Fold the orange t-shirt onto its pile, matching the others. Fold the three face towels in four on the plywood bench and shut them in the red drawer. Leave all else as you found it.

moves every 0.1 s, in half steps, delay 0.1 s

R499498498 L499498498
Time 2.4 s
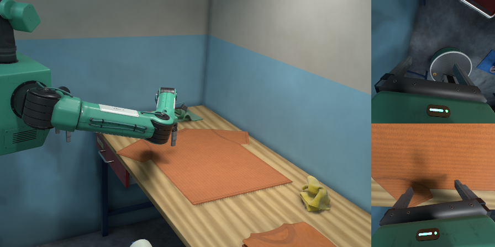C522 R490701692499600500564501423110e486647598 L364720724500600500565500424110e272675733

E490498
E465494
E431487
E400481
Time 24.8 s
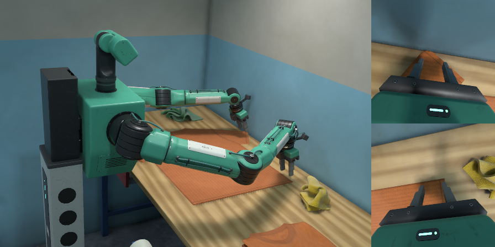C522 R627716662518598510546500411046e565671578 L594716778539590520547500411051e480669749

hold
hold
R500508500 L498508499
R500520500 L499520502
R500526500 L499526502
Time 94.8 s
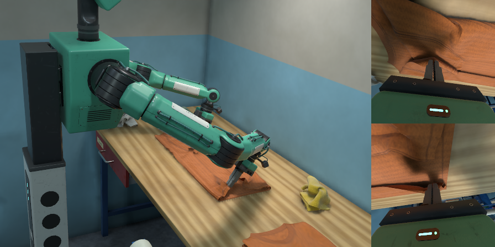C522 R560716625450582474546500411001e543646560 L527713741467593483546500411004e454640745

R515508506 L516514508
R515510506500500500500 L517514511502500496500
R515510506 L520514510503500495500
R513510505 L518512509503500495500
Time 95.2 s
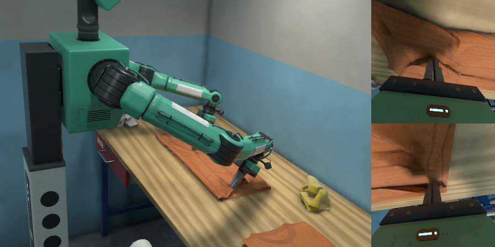C522 R563719626449582474546500411001e543646564 L531716743469594484546500411004e458640742

R508506502 L509506505
L502500501
hold
hold
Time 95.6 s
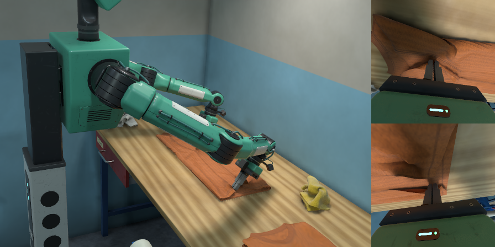C522 R565720627450582474547500411001e543646567 L534718744471594485546500411004e460640739

hold
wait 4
R498498499500500500510 L496498498500500500508
R498498499500500500509
hold
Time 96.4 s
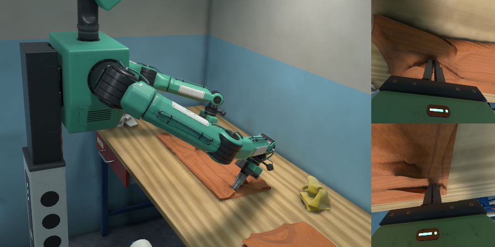C522 R565720627449582474547500411007e543646567 L534718744471594485546500411012e460640739

hold
R498496499500500500511 L498498499500500500512
hold
hold
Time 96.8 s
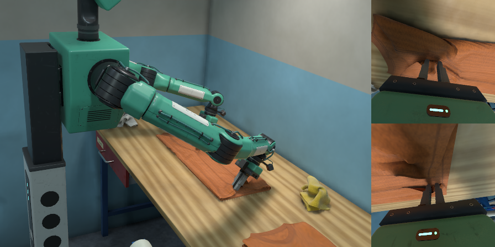C522 R565720627449582474547500411019e543646567 L534718744471594485546500411024e460640739

hold
R496498498500500500510 L496496498501500498512
hold
R500498500 L499498502501500498500
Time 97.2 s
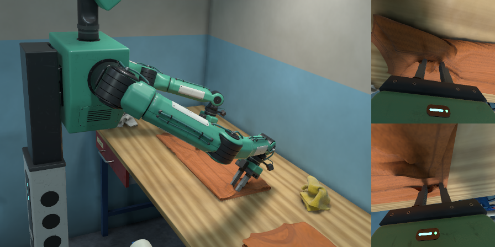C522 R565720627449582473547500412031e543646567 L534718744471595485546500411036e460640739

R507494504503500495500 L511498506504500493500
R516490508505500491500 L521498511506500488500e512488495
R519486507505500491500 L526496516507500486500
R518486509505500491500 L526496516508500484500
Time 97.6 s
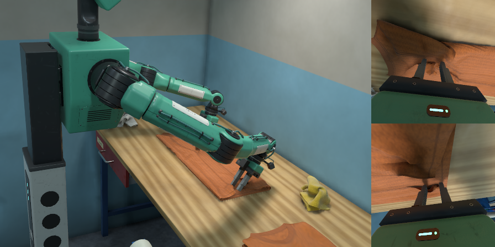C522 R567719628452584475546500411031e543645567 L536718746476596487546500411036e460639740

R519488507506500489500 L524500515508500484500
R518484509506500488496 L521494516508500484500
R514476516509500482500 L513478514507500486500
R510466523513500475496 L504462513506500488500
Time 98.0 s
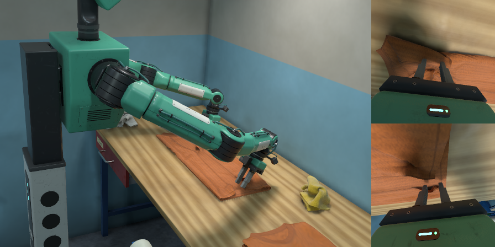C522 R572717630458588478546500411028e544643566 L542718749487599493546500411036e460638741

R507460526515500472500 L499456515506500489500
R507460526515500472496 L498456512506500489500
R507462526515500472500 L498456512506500489500
R508466524513500475500 L498460512504500488500
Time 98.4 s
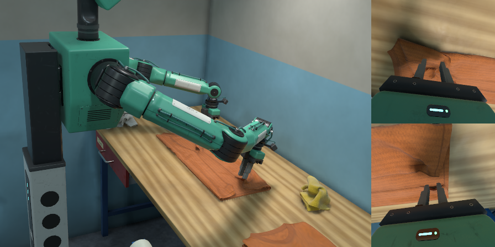C522 R574709636476596488546500411020e545640559 L543710752495600498546500411036e454636747

R503478515507500486500 L499474506
L499490502501500498500
hold
hold
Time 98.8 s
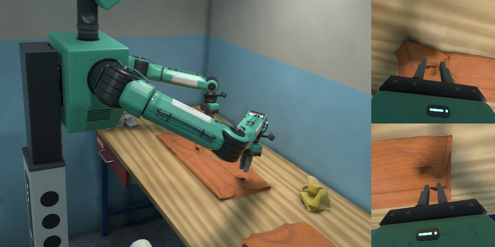C522 R575704639488599493546500411020e546639556 L543704754500600500546500411036e451634751

hold
hold
L495498497
hold
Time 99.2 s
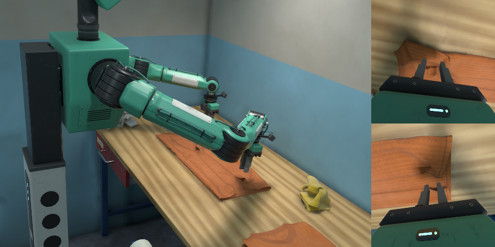C522 R575705639488599493546500411020e546639556 L543705754500600500546500411036e451634751

hold
R498498499500496500500e503494506 L496498498500500500505
R499500502503484499500e504494509 L489500492500506500500
R501502507504472497500 L480500487500512500505
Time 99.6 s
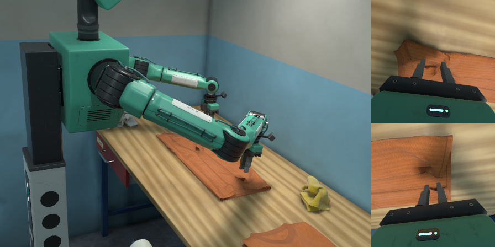C522 R575705639488599493549500413020e546638556 L543705754500600500546500411041e450634751

R497504510504466497500 L477502484500516500500
R497504510504464497500 L478502482500516500504
R498504508504462500500 L477502484500516500500e489498508
R500504509504464500500 L478500482500516500505
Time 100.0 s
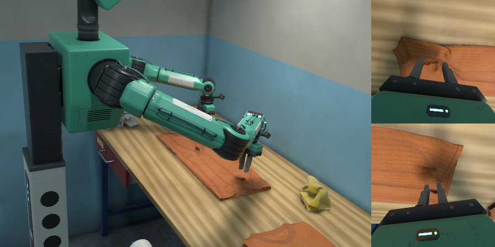C522 R575706641491599493569501428020e546638557 L538706750500600500535500406050e446635753

R500502509504464497500 L478500482500516500500
R499502511504464497500 L478502482500516500505
R499502511504464497500 L478502482500516500500
R500504509504464497497 L477502484500516500504
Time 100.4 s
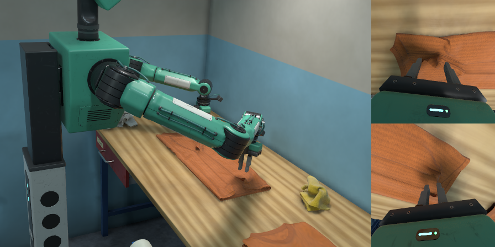C522 R576707643494600494586502449020e547638559 L534706747500600500524500403060e443634756

R498504508505464498500 L477502484500516500500
R497502510505464498500 L478502482498516499505
R498502508504464497500e503494511 L478502482498516499500
R499502511504464497500e503492511 L477502484500516500505
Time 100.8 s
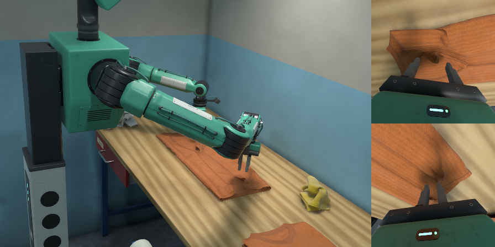C522 R575708646497600497597502474016e547638560 L529707743500600500512500401069e439635757

R500504509503464499500 L478502482500516500500
R498504508504464500500 L478502482500516500504
R498504508505464498500 L478502482500516500500
R498504508504464497500 L478504482500514500500
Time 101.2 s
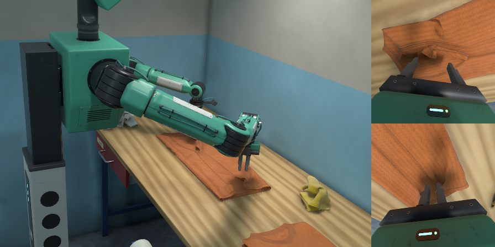C522 R576709648499600499600501501017e547636561 L525708740500600500500500400078e435635759

R498510508503466499500 L480512483500510500500
R498516508500468500500 L484520487
R499520506500470500500 L485524490
R498520508500470500500 L485524490
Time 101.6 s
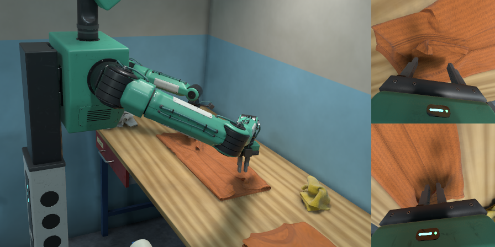C522 R576712650500600500597500526017e547637562 L521711737500600500494500400078e433637759

R498520508500470500500 L483526489
R499518506500472500500 L486524488e502506496
R499510502500482500500 L490514493
hold
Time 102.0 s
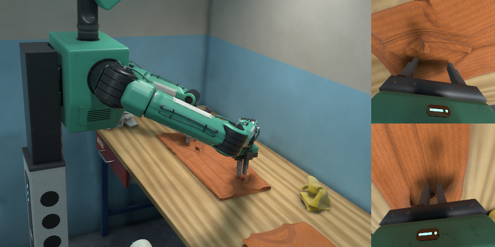C522 R576716652500600500589500545017e546638565 L518717735500600500494500400078e431639759

R498498499
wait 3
L501498498
R498498499
hold
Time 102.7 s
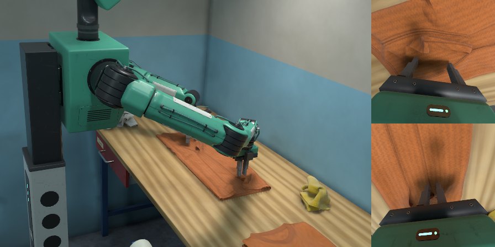C522 R576717652500600500589500546017e546639565 L519717735500600500494500400078e431639759

hold
R500506496 L501504498
R502514492 L503512499
R502518492 L504518497
R503514490 L505516498
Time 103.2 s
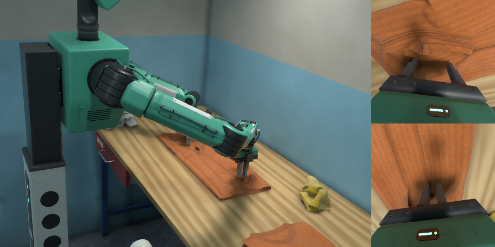C522 R576719651500600500589500546017e546639565 L519719735500600500494500400078e432639759

R505508482 L517510498
R508502472 L529502497502500496500
R509500471e502494483 L534498495
R508500468e503492481 L536496496502500496500
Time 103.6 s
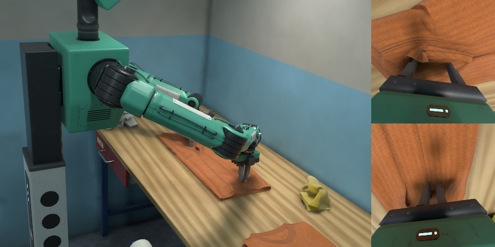C522 R578721647500600500589500546017e546640563 L524721735501600500494500400078e435641756

R507498470 L536496496502500496500
R509498471 L535498498502500496500
R509498471 L533498497502500496500
R509498471 L534498495502500496500
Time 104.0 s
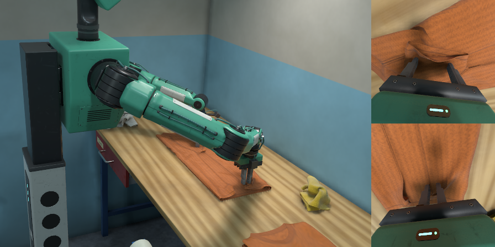C522 R580721641500600500589500546017e546639558 L532721734503600501494502400078e441642753

R507498470 L533496497502500496500
R506500471 L536496496502500496500
R509500471 L535498498502500496500
R509498471 L534500495502500496500
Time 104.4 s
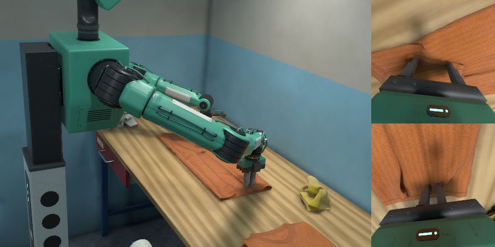C522 R582721635500600500589500546017e546638553 L540721733505600502494503400078e447642749

R509498471 L533498497502500496500
R509496471500500500504 L531494496502498496496
R511484479 L521482486502488496500
R514472487500500500505 L508468477499476497495
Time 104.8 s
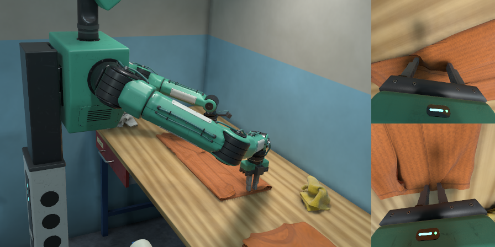C522 R584721629500600500589500546021e545638548 L547721733507600504496504400074e453642745

R514466491 L503458472498470499500e512484499
R512466490500500500505 L503458472498470499495
R514464490 L502460470498470499500
R516464490500500500505 L502462470496470498496
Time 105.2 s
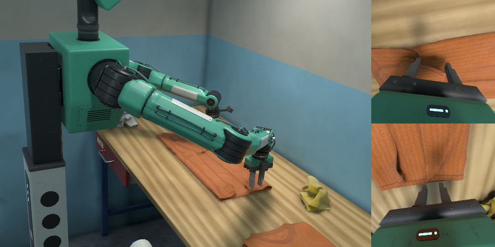C522 R588714626500600500589500546031e546635545 L548713727508600504517503402064e454639745

R516464490 L504458471496470498500
R512468490e506482501 L502462474498472499500
R507480495 L500476482498482499500
hold
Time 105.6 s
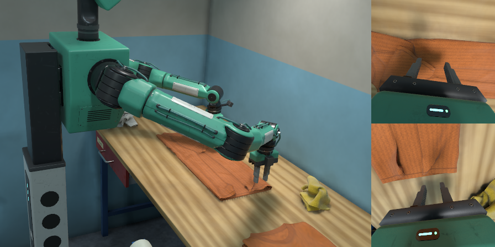C522 R591707624500600500589500546036e547631544 L549705721508600504538501407060e456638745

hold
hold
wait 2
L496498500
R496496500
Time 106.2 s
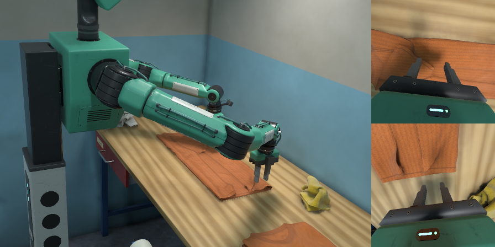C522 R591707624500600500589500546036e547630544 L549705721508600504539501408060e456638745

hold
R497498501
hold
hold
R496486507504500502500 L492488473501516503497
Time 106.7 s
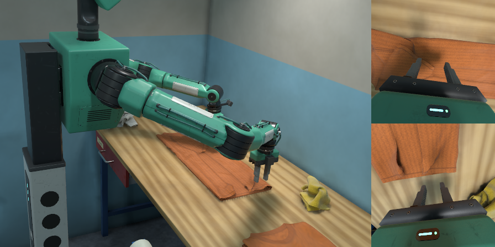C522 R591707625500600500589500546036e547630544 L549705721508600504539501408060e456638745

R494476515507500504500 L485478447502530505500
R494472520509500505500 L482474434502536505500
R494474520509500505500 L484476435502536505495
R494472520511500506500 L484476435502536505500
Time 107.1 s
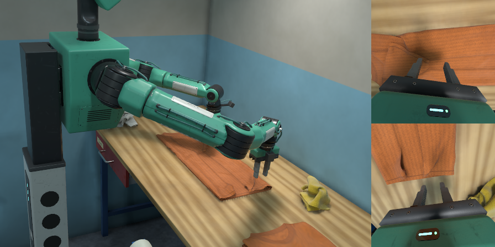C522 R590703628497600505589500546036e548630544 L547701710505600504519502402052e457637744

R494472520511500506500 L484474435502536505500
R494472520509500505500 L483474437503536506500e527484483
R493472521509500505500 L483474437503536506495e528484481
R494472520509500505500 L482474434501536507500e526486480
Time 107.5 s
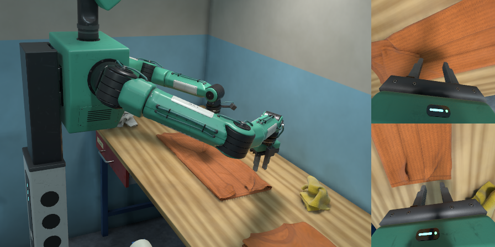C522 R590697632493599512589500546036e548629544 L544696696502600505492505400047e462635741

R494472520509500505497 L482476434501534507497
R494472520510500503500 L483476437502536505500
R493474521512500504500 L483474437502536505500
R494474520511500506500 L483474437502536505500
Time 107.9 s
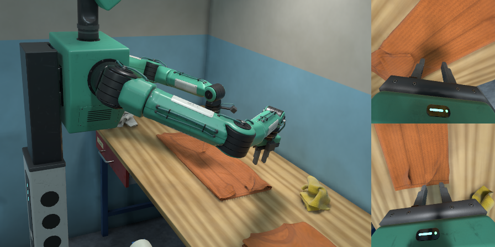C522 R589692636490598519589500546033e548628544 L541691682499600506465505406044e467632737

R494472520509500505500 L483476437502536505495
R493472521509500505500 L484476435501536507500
R493472521509500505500 L484474435501534507500
R493472521509500505500 L483474437502534505500
